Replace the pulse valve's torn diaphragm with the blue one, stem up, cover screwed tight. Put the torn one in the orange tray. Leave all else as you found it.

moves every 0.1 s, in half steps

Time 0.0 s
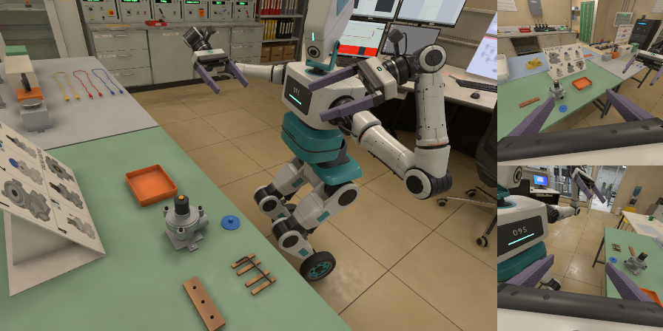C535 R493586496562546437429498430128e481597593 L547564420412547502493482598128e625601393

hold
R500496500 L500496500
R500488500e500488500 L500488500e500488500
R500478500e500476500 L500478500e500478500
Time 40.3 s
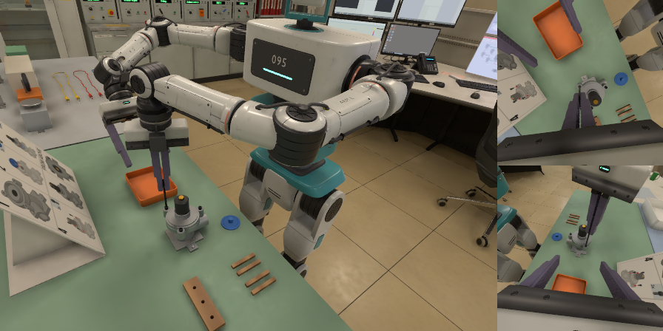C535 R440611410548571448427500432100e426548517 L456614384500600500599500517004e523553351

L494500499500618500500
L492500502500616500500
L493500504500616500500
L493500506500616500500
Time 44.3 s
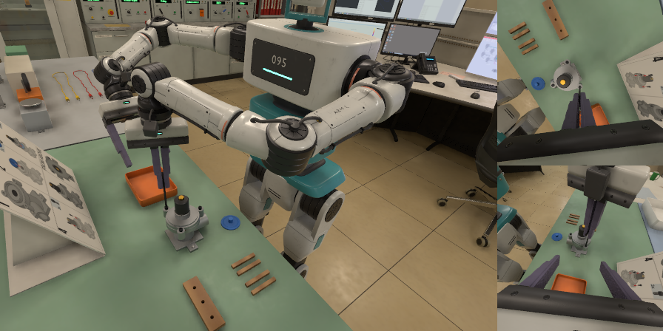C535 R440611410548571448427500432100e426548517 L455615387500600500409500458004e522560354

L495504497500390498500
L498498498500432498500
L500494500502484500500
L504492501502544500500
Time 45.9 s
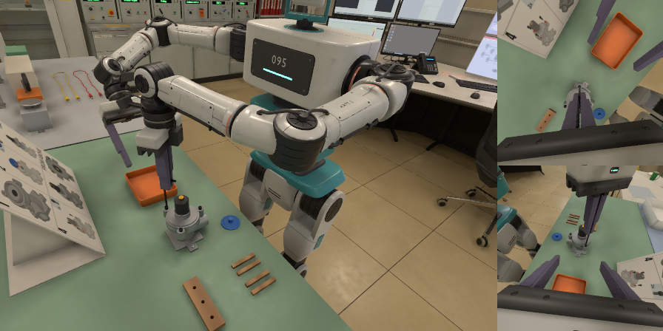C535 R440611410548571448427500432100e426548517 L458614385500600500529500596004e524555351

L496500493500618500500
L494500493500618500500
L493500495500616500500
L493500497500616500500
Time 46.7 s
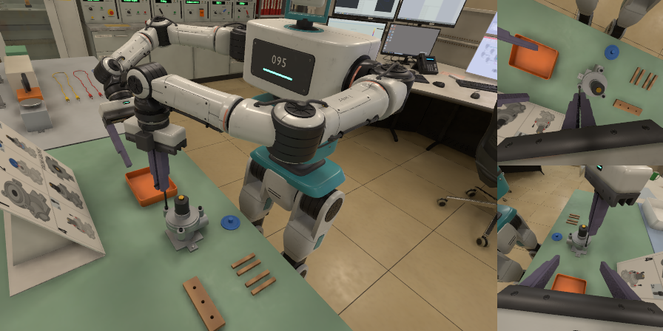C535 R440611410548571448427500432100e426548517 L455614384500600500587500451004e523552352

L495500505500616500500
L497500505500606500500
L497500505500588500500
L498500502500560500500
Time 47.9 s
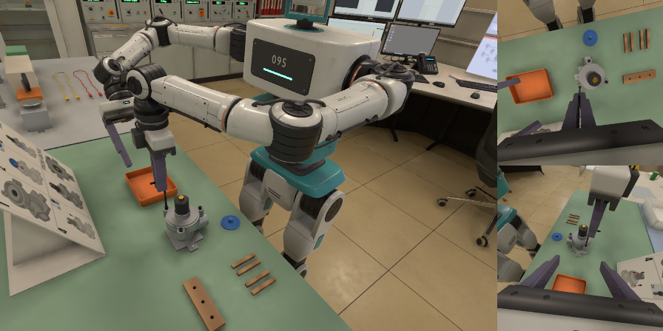C535 R440611410548571448427500432100e426548517 L454615384500600500564500423004e522552353

L507504494502382500500
L507504496502382500500
L508504498500382498500
L508504500500382498500
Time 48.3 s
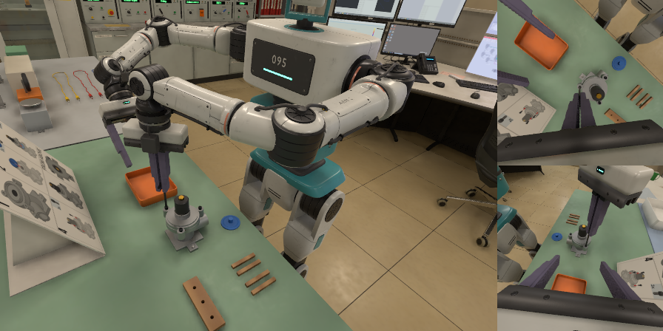C535 R440611410548571448427500432100e426548517 L456615384500600500600500501004e523553351

L508504500500382500500
L509504502502382500500
L507504505502382500500
L505504505500382498500
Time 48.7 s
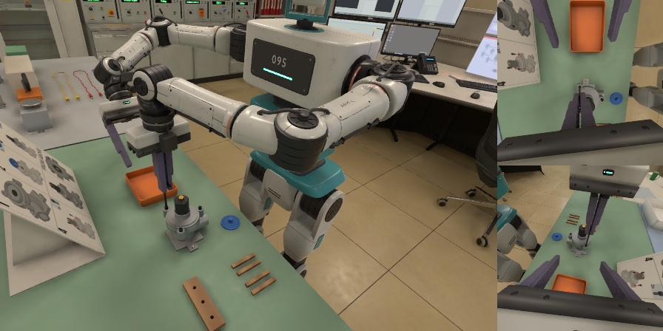C535 R440611410548571448427500432100e426548517 L457615384500600500562500578004e524555350

L504504507500380498500
L504504507500380500500
L502504508500382500500
L499504506502382500500
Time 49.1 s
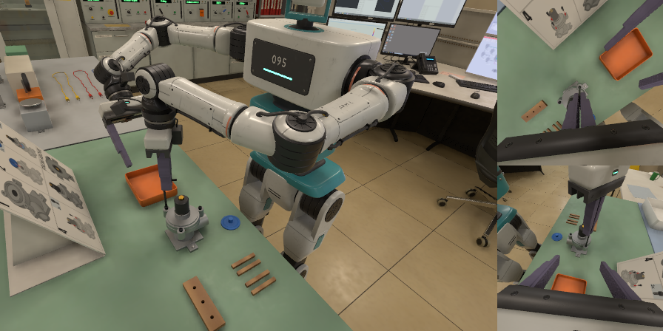C535 R440611410548571448427500432100e426548517 L458615386500600500478500598004e524556351

L497504507502382498500e496518509
L497504507502382498500
L497504505500382500500
L495504503500382500500
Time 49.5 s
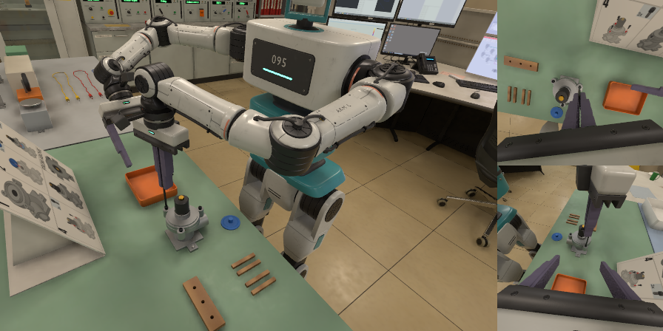C535 R440611410548571448427500432100e426548517 L457614387499600500411500545004e523559353

L495504503502382498500
L494504501502382498500
L494504499500382500500
L493504497500380500500
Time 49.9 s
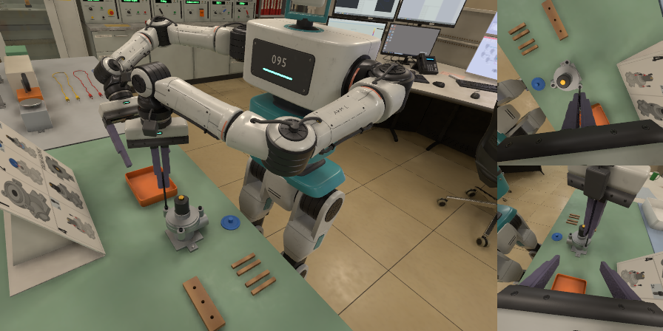C535 R440611410548571448427500432100e426548517 L455614387500600500409499459004e522561354

L495504497502388498500
L498504498502432498500
L500504500500476500500
hold
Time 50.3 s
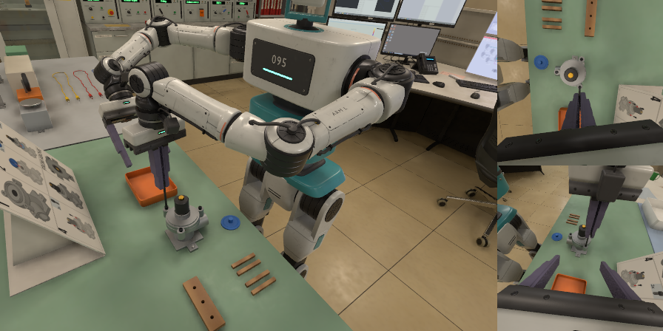C535 R440611410548571448427500432100e426548517 L454614387500600500433500425004e521562356

hold
L500496500e500506502
L500488500502506500500
L502484502500546500500
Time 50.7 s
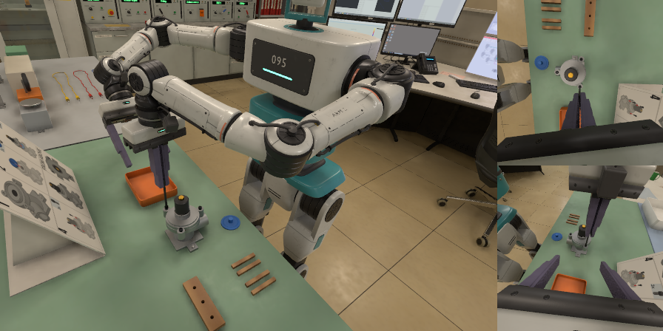C535 R440611410548571448427500432100e426548517 L455613387500600501429500430004e521562356

L505482503500590500500
L508482507500608500500e503460487
L510482506500610500500
L512482510500612500500
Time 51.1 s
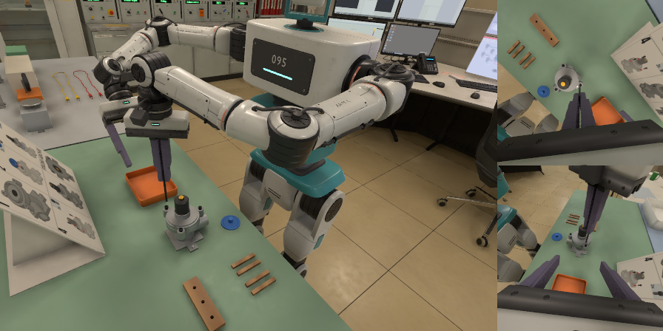C535 R440611410548570448427500432100e426548517 L456609388500600500400500504004e521555354

L515482513500612500500
L520482514500612500500
L524482515502612500500e511472485
L527482512502612500500e513468483
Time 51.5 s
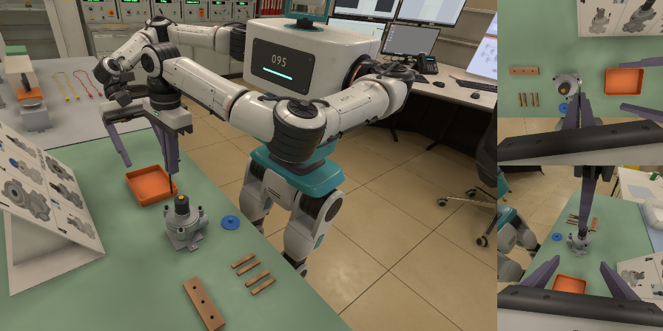C535 R440611410548570448427500432100e426548517 L461605391500600500438500578004e523551351

L529482510500612500500
L532488507500612500500
L534494505502612500500
L534498499502610500500
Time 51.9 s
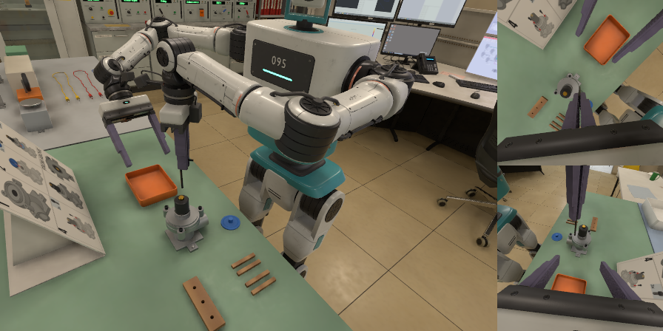C535 R440611410548570448427500432100e426549517 L468603393500600500519500598004e526548348

L533500493500610500500
L530500487500612500500
L525500484500612498500
L521500483500612498500
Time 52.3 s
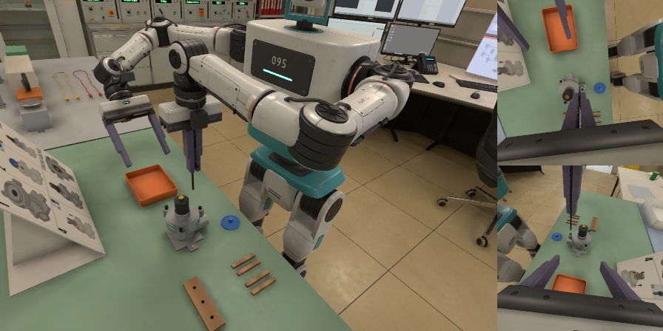C535 R440611410548570448427500432100e426549517 L474603390500600500586500550004e531548343

L517502484500612500500
L511504485500612500500
L506504489500612500500
L503506493500612500500
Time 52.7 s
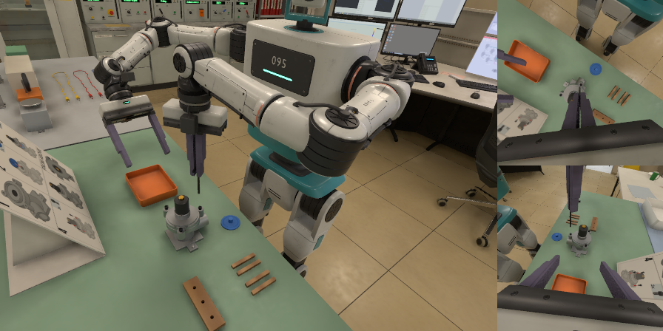C535 R440611410548570448427500432100e426549517 L477603387500600500595500468004e534549341

L499508496500612500500
L498508500500612500500
L495506505500612500500
L495506507498612500500
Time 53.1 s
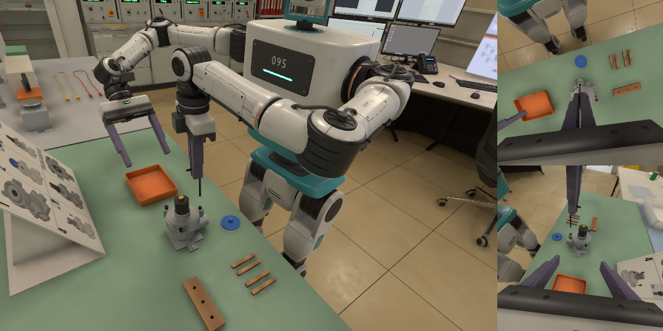C535 R440611410548571448427500432100e426549517 L476605387500600500537500407004e534550341

L497506507498604500500
L498504502500564500500
L500500500500522500500
hold
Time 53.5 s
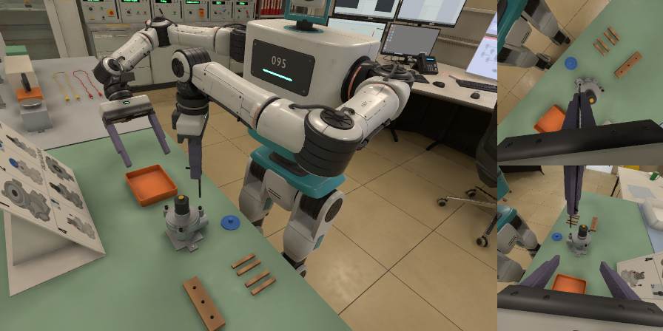C535 R440611410548571448427500432100e426549517 L476606388500600500499500400004e533550341

hold
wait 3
L500498500
hold
hold
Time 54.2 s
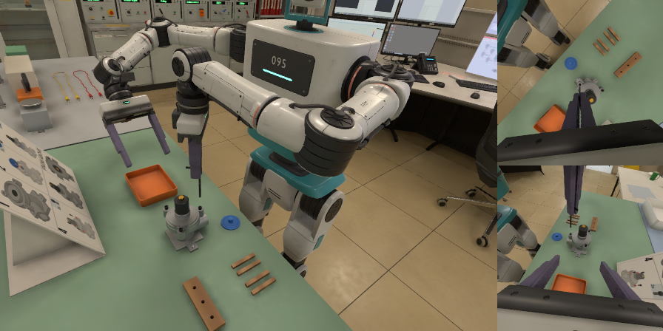C535 R440611410548571448427500432100e426549517 L476606388500600500499500400004e533550341

hold
L500512500500516500500
L500524502500534500500
L500532502500544500500
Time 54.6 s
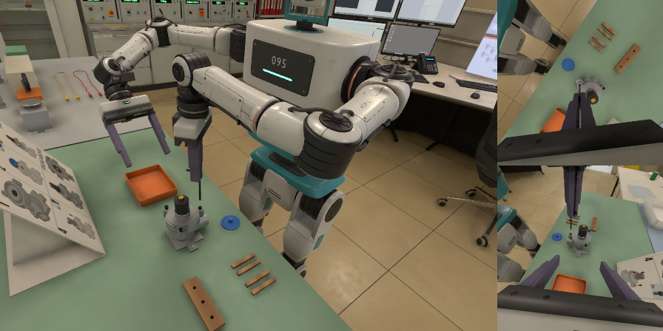C535 R440611410548571448427500432100e426549517 L476609388500600500482500402004e533551341

L501532504502546502500
L501526504500534502500
L500520502500520500500
L500516502
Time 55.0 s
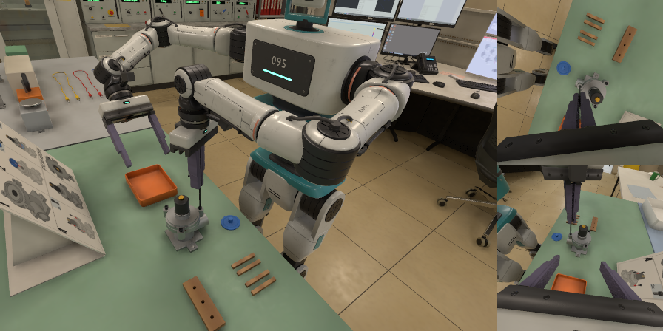C535 R440611410548571448427500432100e426549517 L476614389500600500461500408004e534554341

L500512500500502500500
hold
L500502500
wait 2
L499502496500450500500
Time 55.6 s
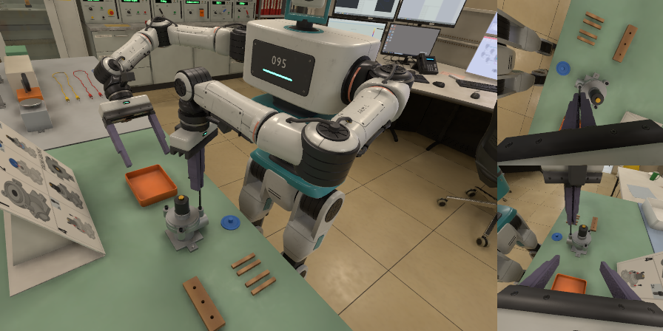C535 R440611410548571448427500432100e426549517 L476615389500600500460500408004e534555341

L499502494500402500500
L500502492500386500500
L502502491500384500500
L505502493502384500500
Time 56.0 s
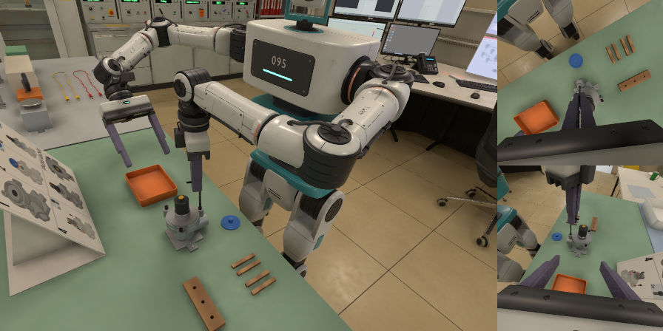C535 R440611410548571448427500432100e426549517 L476615387500600500538500408004e535556341

L505502495500384500500
L507502494500384498500
L507502496500384498500e506516499
L508502498500384500500
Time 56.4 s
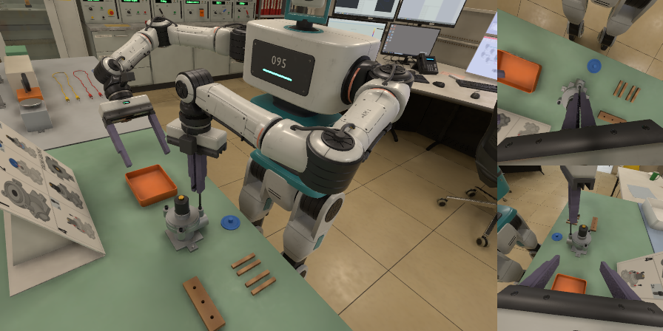C535 R440611410548570448427500432100e426548517 L477615386500600500596500471004e536558340

L508502500500386500500
L508502500502386500500
L507502503502384498500
L505502505500384498500e498494500
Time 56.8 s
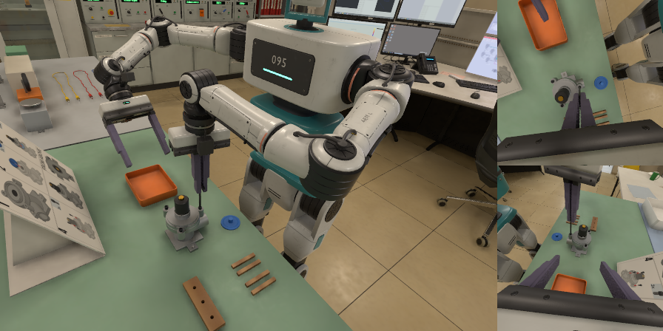C535 R440611410548571448427500432100e426548517 L479615386500600501583500556004e537560340

L505502505500384498500e500486498
L505502505500384500500
L503502505500386500500
L502502508500386498500
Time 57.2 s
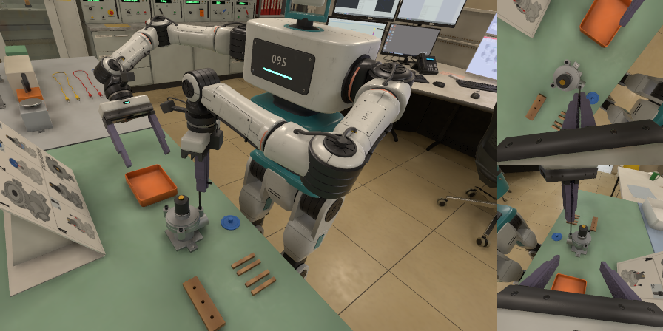C535 R440611410548571448427500432100e426548517 L480615388499600500510500599004e537559340

L499502506500384498500
L497502507500384500500e496492501
L497502507502384500500e494484501
L495502505502386498500
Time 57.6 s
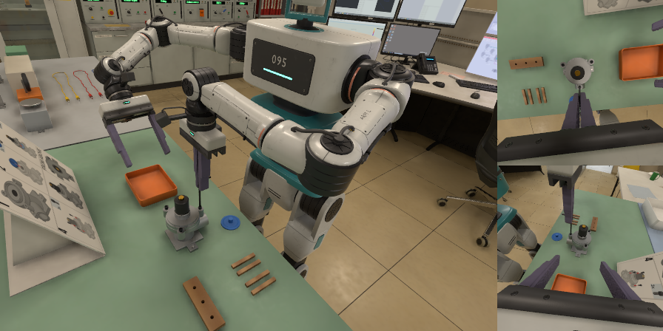C535 R440611410548571448427500432100e426548517 L479615389499600500429499571004e536558340

L495502503500386498500
L495502503500384498500
L494502501500384500500
L494502499500384500500
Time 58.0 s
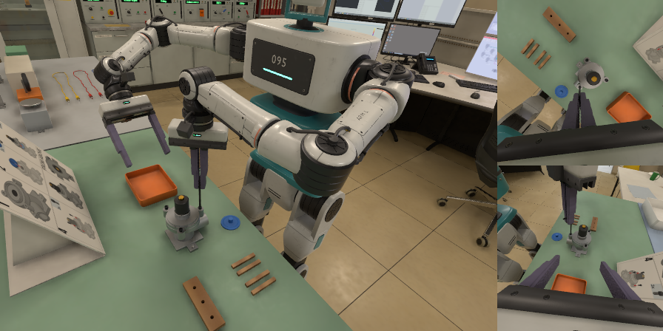C535 R440611410548571448427500432100e426548517 L478615390500600500400500491004e534560342

L493500497502392500500
L496496499502434500500
L500492500500486500500
L502490502500546500500
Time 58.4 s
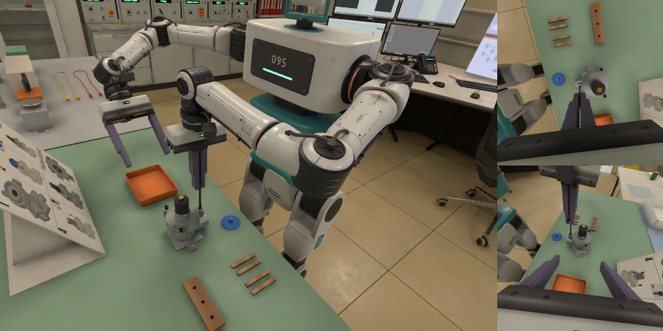C535 R440611410548571448427500432100e426548517 L477615389500600500417500445004e534561342

L507494503500594500500
L508500500500614500500
L506500499500616500500
L506500499500616500500
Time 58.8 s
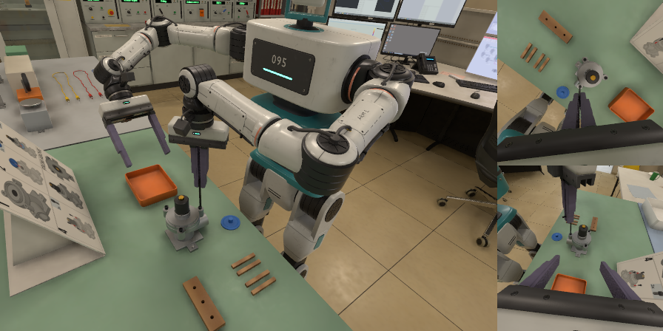C535 R440611410548571448427500432100e426548517 L478614390500600500402500521004e535558341

L507500496500616500500
L507500494500616502500
L505500493500616502500
L503500493500618500500
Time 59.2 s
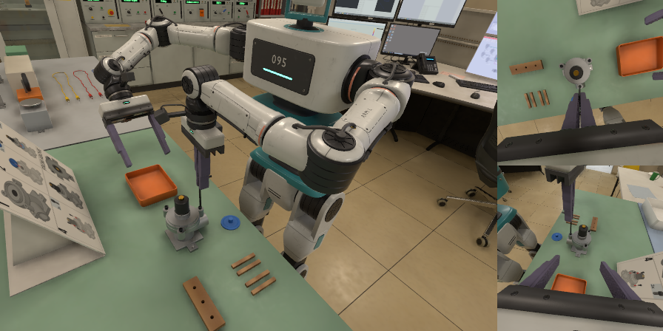C535 R440611410548571448427500432100e426548517 L480614389500600500454500589004e536557340

L501500494500618500500
L499500494500616500500
L498500492500616500500
L496500493500618500500
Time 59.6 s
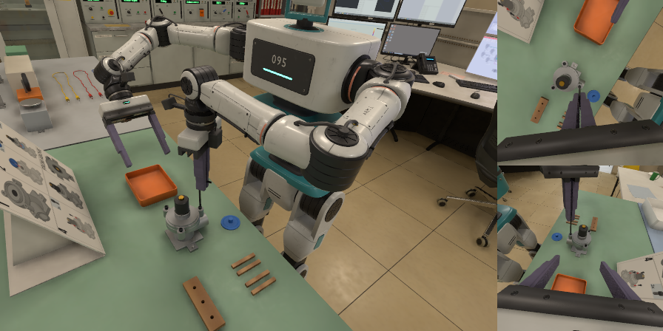C535 R440611410548571448427500432100e426548517 L479614387500600500541500591004e537555339

L497500495500618502500
L495500495500616502500
L493498495500616500500
L491498498500618500500
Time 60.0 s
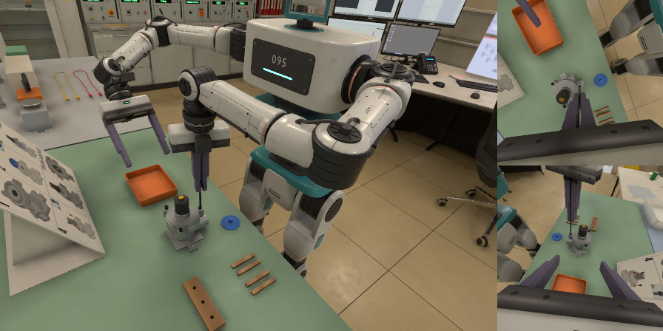C535 R440611410548571448427500432100e426548517 L478614386500600500597500525004e537553339

L492500502500618500500
L493500504500616500500
L493500504500616500500
L495500503500618500500
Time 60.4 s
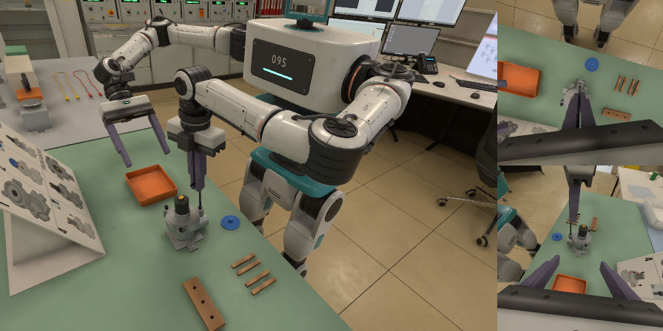C535 R440611410548571448427500432100e426548517 L477614386500600501580500440004e535552340

L497500505500616500500
L497500507500604502500
L497500507498588502500
L499500504498560500500
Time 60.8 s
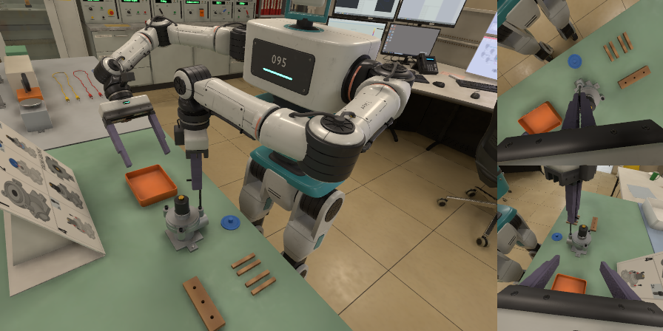C535 R440611410548571448427500432100e426548517 L476614388500600500514500401004e535552341

L500502502500534500500
L500506500500514500500
L500510500500504500500
hold
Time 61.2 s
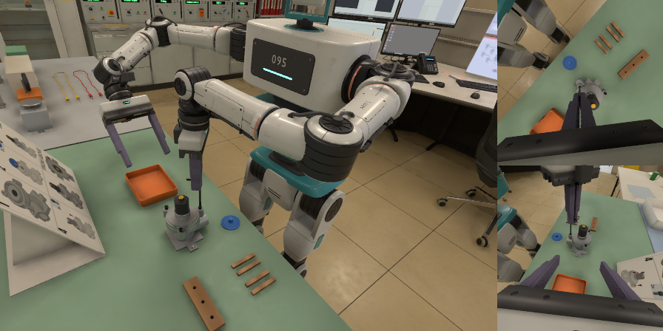C535 R440611410548571448427500432100e426548517 L476615388500600500498500400004e534552341

L500502500
hold
hold
L501502496500450500500
L503502493500400500500
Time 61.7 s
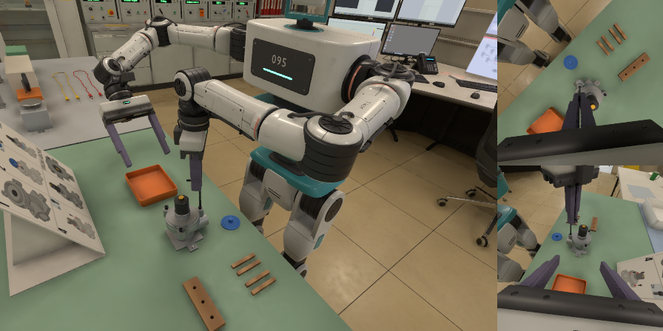C535 R440611410548571448427500432100e426548517 L476615388500600500513500401004e534552341

L505502493500386500500
L505502493502384500500
L505502495502382498500
L507502496500382498500
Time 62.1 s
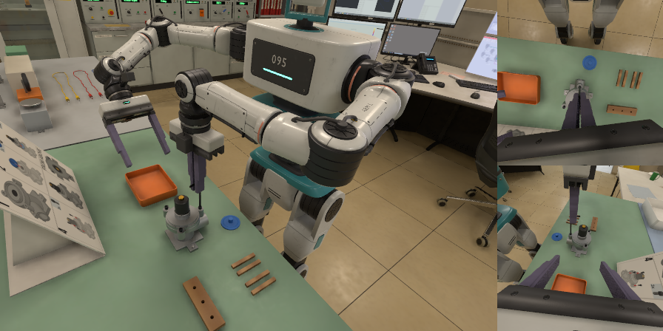C535 R440611410548571448427500432100e426548517 L477615386500600501585500448004e536553340

L508502498500384500500
L508502500500384500500
L508502500500384498500
L507502503500384498500
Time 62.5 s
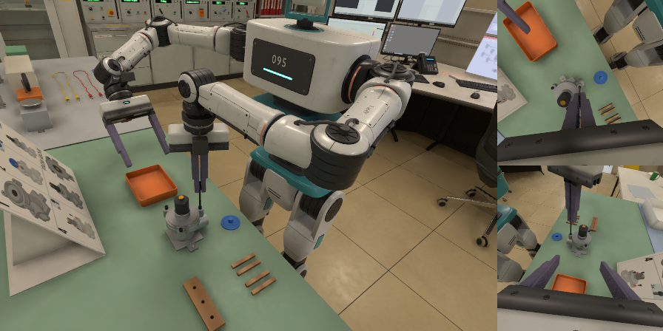C535 R440611410548571448427500432100e426548517 L478615386500600500594500533004e537554339

L507502505500384500500
L505502505500384500500
L503502505500384500500
L503502505500384498500
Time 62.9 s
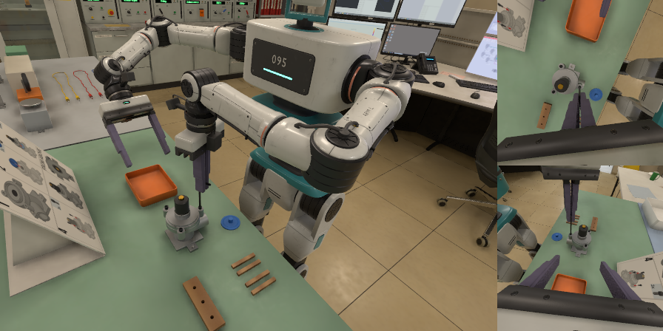C535 R440611410548571448427500432100e426548517 L479615387500600500534500594004e537556339

L502502508500384500500
L499502506500382500500
L497502507500384500500
L497502507502384498500
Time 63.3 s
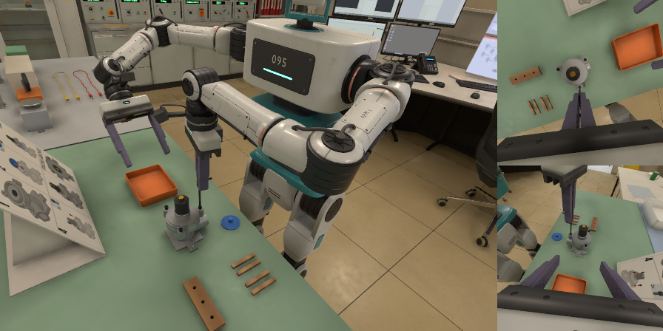C535 R440611410548571448427500432100e426548517 L479615389500600500448500585004e536558340

L495502505500384498500
L495502503500384500500
L494502501500382500500
L494502501502382500500e496490501
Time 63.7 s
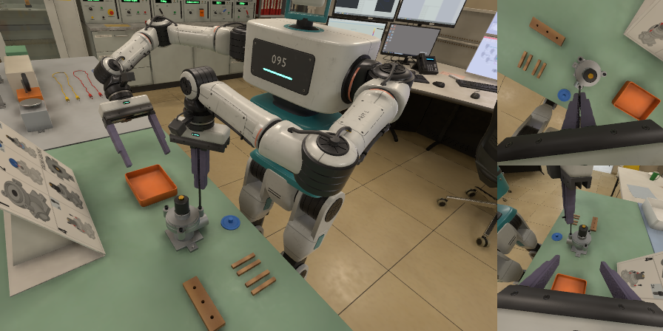C535 R440611410548571448427500432100e426548517 L478615390500600500401500513004e535560342

L494502499500384498500
L493500497500392498500
L496496499500432500500
L500490500500486500500
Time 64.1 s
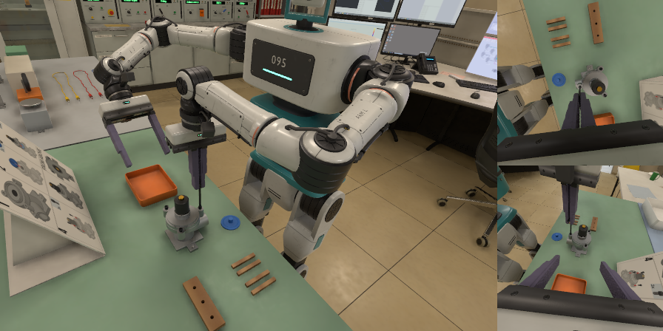C535 R440611410548571448427500432100e426548517 L477615390500600500418500443004e534558342

L504490501500548500500
L507496503500594500500
L506500501500612500500
L506500499500616500500
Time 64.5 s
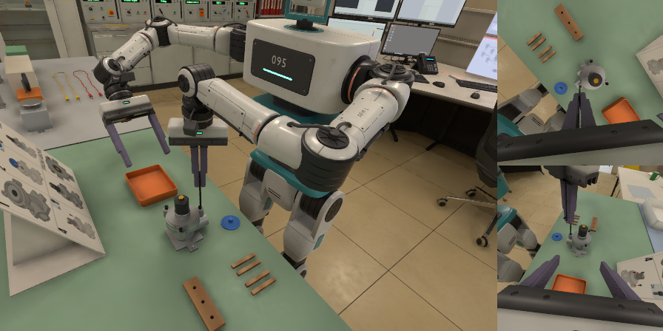C535 R440611410548571448427500432100e426548517 L478614390500600500400500498004e534557341

L508500498500616500500
L507500496500616502500
L505500495500616502500
L505500495500618500500
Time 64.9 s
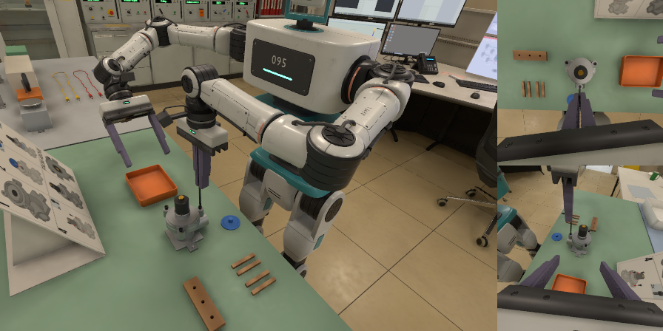C535 R440611410548571448427500432100e426548517 L479614389500600500435500576004e536555340

L503500493500618500500
L500500492500616500500
L500500492500616500500
L498500492500618500500
